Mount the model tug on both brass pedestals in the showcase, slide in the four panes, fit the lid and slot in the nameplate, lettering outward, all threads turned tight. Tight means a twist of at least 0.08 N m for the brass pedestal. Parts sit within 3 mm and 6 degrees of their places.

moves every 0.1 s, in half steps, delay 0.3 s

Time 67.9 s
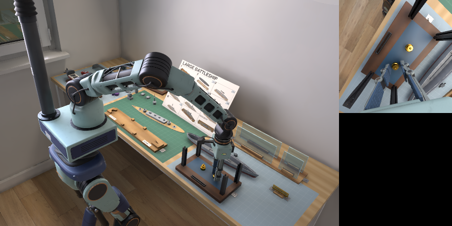C534 R561723472500600500492500600033e494598456

hold
hold
R499500502
R499500502500518500500
R499500502499560502492
R499500502499596502500
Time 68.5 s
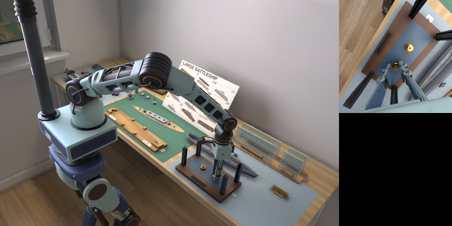C534 R561723472500600500492500600023e494598456

R499500502500610500500
R497500501500612500500
R497500501499610502500
R497502501499612502500
R497502501499612502500
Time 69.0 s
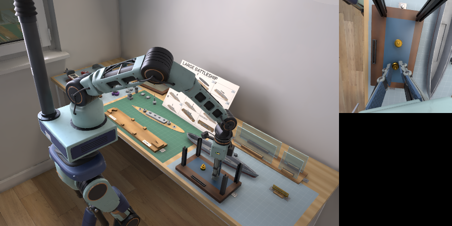C534 R561723472500600500541500591023e495595462

R497502501499612502500
R497502501502614501500
R497502501502612501500
R497502501499612502500
R497502501499612502500
